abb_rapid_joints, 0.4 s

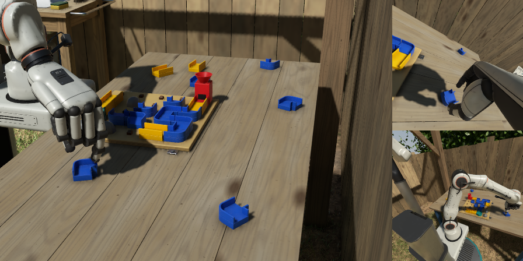R joints 56 14 109 32 38 -77, 466 -432 65, 0 -1 -100, 94 -33 1, 35, tips 21 28 176, 21 106 178, 9 62 105, -14 57 94, -30 55 85. Torso joints 388. Base. Camera 971 -1284 545, -26 87 -42, 96 28 -1
MoveAbsJ [56.2,13.6,109.0,31.7,38.2,-77.4], vmax, fine, tool0;
g_MoveTo 35.0;
Set_thumb [21.1,27.5,176.4];
Set_index [20.8,106.0,178.2];
Set_middle [9.0,61.6,105.4];
Set_ring [-13.9,56.9,93.6];
Set_little [-30.0,55.2,84.8];
Set_torso [388.4];
Set_base [0.0,0.0,0.0];

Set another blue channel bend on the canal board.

MoveAbsJ [56.2,15.5,110.7,36.6,35.1,-81.2], vmax, fine, tool0;
g_MoveTo 40.0;
Set_thumb [21.2,24.6,176.4];
Set_index [20.8,108.8,178.2];
Set_middle [9.0,61.8,105.8];
Set_ring [-13.9,57.1,93.6];
Set_little [-29.6,55.2,84.8];
Set_base [0.0,0.1,0.0];
